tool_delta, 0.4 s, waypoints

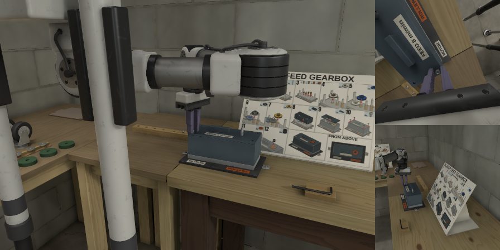R 16 290 865, -1 100 0, -68 -1 -74, 17. Base. Camera 399, 0 31 95, 100 1 0

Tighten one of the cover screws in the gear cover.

R500500499501500398500 B500500500
